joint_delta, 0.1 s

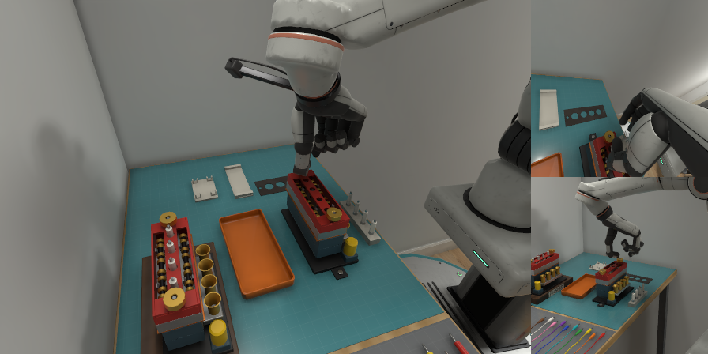R joints -10 21 85 -70 128 93, 560 -23 132, 0 0 -100, -62 -79 0, 18, tips 24 39 155, 24 94 157, 9 62 105, -14 57 94, -30 55 85. Torso joints 415. Base. Camera 731 454 462, -13 -80 -59, -99 15 1

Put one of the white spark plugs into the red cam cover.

R500497503502496503499t500500500i500500500m500500500r500500500l500500500 B458494501
